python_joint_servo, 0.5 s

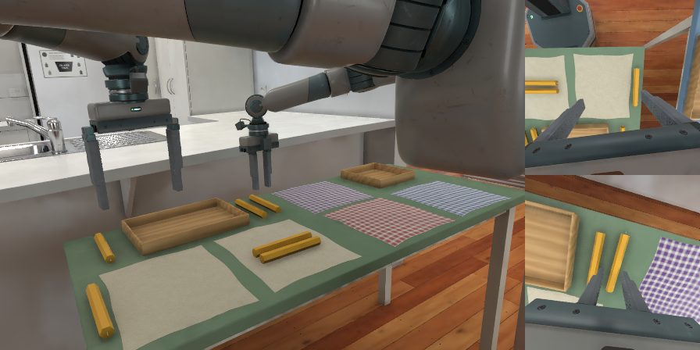R joints 84 17 -101 65 91 -76 49, 725 -106 81, -2 1 -100, -2 -100 -1, 40. L joints 111 71 -114 125 94 -83 53, 464 388 226, 0 0 -100, 0 100 0, 128. Torso joints 681. Base. Camera -165 616 413, 75 -61 -25, -64 -77 -5
right.servo_j([1.460, 0.293, -1.758, 1.132, 1.588, -1.335, 0.863])
right.gripper.move(0.040)
left.servo_j([1.943, 1.235, -1.985, 2.188, 1.632, -1.450, 0.925])
left.gripper.move(0.128)
torso.move(0.681)
base.move(0.000, 0.000, 0.000)

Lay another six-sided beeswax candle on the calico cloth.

right.servo_j([1.391, 0.278, -1.769, 1.066, 1.531, -1.271, 0.929])
